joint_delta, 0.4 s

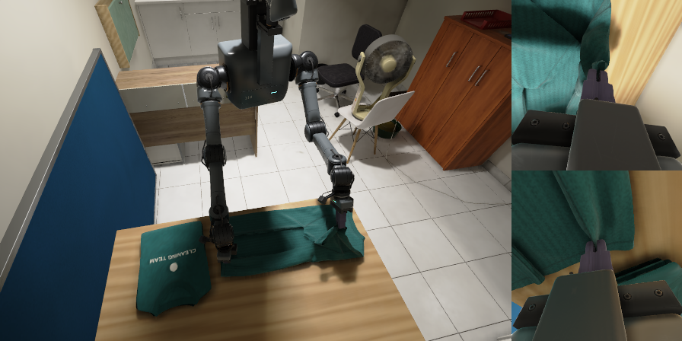R joints 46 10 8 42 -6 -86 -73, 664 -383 821, 4 -2 -100, 92 -40 5, 3. L joints 43 -5 -13 63 -10 -75 105, 741 89 945, 52 -9 -85, 84 -15 52, 3. Torso joints 434. Base. Camera 1085 -424 1838, -62 25 -75, 36 93 1

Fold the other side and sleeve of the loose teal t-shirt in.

R471500512553480489484501 L454499512558493445494501 B500500500
